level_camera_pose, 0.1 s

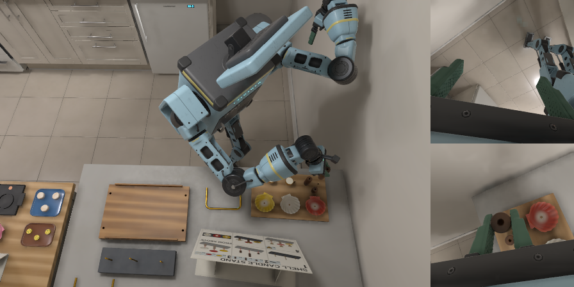R 441 1172 463, 59 80 -13, -22 0 -97, 25. L 455 1004 1062, -1 100 1, -73 0 -68, 110. Base. Camera 1378, -2 89 45, 100 2 0
R610793366559580487478500403025 L614751515499600501427500432110 B500500500

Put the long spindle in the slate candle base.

R600787362557581484472500404019
